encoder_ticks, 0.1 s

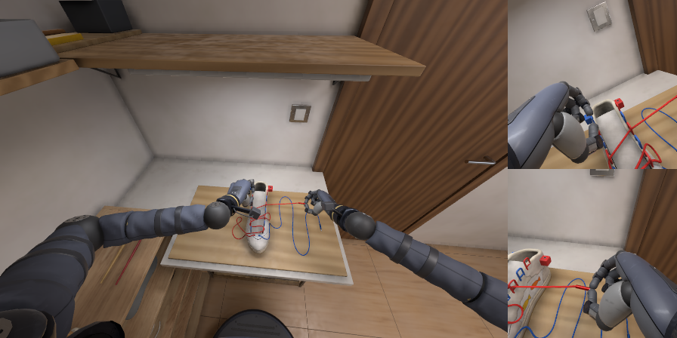R joints 27 56 -56 114 13 -34 93, 524 -162 993, 23 56 -79, 97 -16 16, 0, tips 18 37 106, 19 52 107, 7 44 66, -10 42 59, -21 40 53. L joints 48 40 -81 117 -7 -58 94, 529 42 1023, 38 -33 -87, -91 6 -42, 6, tips 17 -32 106, 18 -62 108, 6 -44 74, -10 -40 66, -22 -39 60. Torso joints 845. Base. Camera 132 7 1560, 71 6 -70, 8 -100 0
2350,2688,1414,3345,2195,1660,3102,0,18,37,106,19,52,107,7,44,66,-10,42,59,-21,40,53,2597,2503,1122,3378,1965,1384,3116,6,17,-32,106,18,-62,108,6,-44,74,-10,-40,66,-22,-39,60,845,0,0,2048

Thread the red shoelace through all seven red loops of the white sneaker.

2345,2748,1427,3383,2158,1618,3098,0,18,41,104,20,48,105,7,44,65,-10,42,58,-21,41,52,2596,2503,1122,3377,1964,1384,3117,5,17,-32,106,18,-61,107,6,-43,74,-10,-40,66,-21,-39,60,846,0,0,2048
